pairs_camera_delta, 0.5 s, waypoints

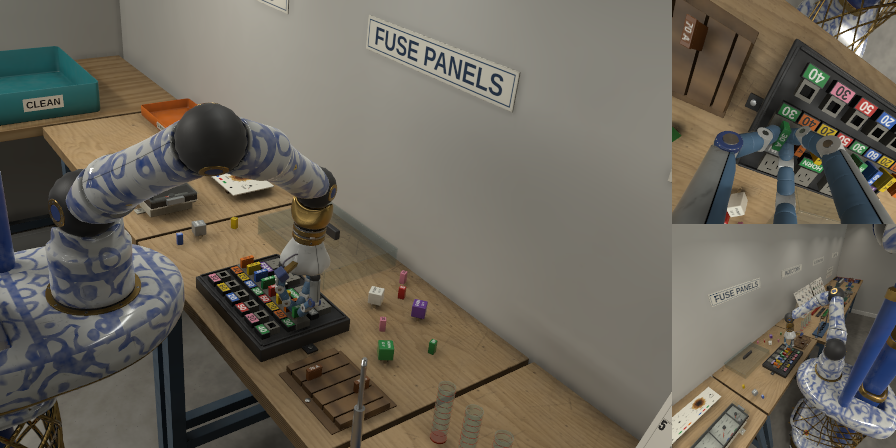R -71 156 1398, -14 88 46, -55 -45 70, 2, tips 0 -12 145, 5 5 145, -4 5 144. Base. Camera 874, 7 -88 -48

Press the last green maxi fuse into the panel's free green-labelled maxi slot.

position x=-2 y=+15 z=+8 grip=+52 thumb thumb_x=+0 thumb_y=+37 thumb_z=-30 index index_x=-40 index_y=-25 index_z=-52 middle middle_x=+38 middle_y=-25 middle_z=-49 | base forward=+0 left=+0 turn_left=+0.0
